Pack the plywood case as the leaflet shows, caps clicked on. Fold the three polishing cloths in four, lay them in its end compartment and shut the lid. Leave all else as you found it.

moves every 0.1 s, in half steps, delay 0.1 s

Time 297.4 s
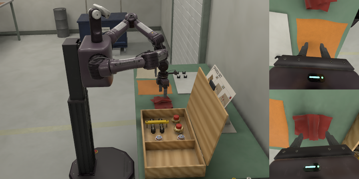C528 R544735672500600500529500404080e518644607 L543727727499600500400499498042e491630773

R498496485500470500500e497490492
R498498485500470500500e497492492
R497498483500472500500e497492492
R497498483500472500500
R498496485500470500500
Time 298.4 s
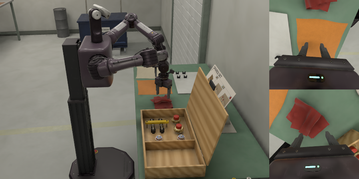C528 R544734664500600500577500436080e516638601 L543727727500600500400500498042e491630774

R498498485500470500500
R498498485500470500500e496488498
R498498485500470500500e496486498
R496496486500470500500
R497498483500470500500
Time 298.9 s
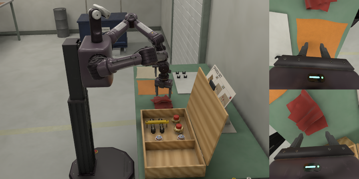C528 R543734661500600500592500461080e514635598 L543727727500600500400500498042e491630774

R498496482500472500500
R497496483500472500500
R497498483500472500500
R497498483500474500500
R498496485500478500500
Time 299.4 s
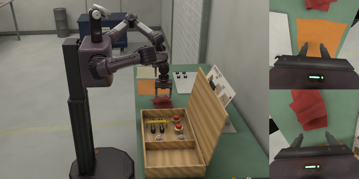C528 R543733656499600500599501488080e513633595 L543727727499600500400499498042e491630774

R498496485502482499500
R497498488502486499500
R498498489500490500500
R497498492
hold
